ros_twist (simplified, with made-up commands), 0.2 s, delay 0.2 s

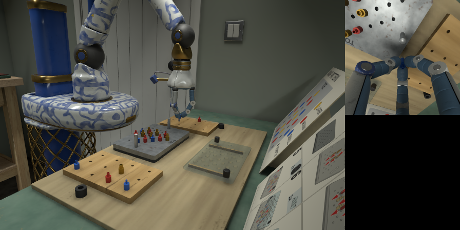R 439 39 91, 0 0 -100, 1 100 0, 7, tips 0 -11 146, 10 6 146, -10 6 147. Base. Camera 764 -625 301, -45 85 -28, 88 48 3

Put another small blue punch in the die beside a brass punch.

twist: {linear: {x: -0.024, y: -0.114, z: -0.058}, angular: {x: 0.00, y: 0.00, z: 0.00}}
gripper: {position: 0.000}
thumb: {thumb_x: 0.000, thumb_y: 0.000, thumb_z: 0.000}
index: {index_x: -0.005, index_y: -0.002, index_z: -0.002}
middle: {middle_x: 0.005, middle_y: -0.002, middle_z: -0.002}
cmd_vel: {linear: {x: 0.000, y: 0.000}, angular: {z: 0.00}}
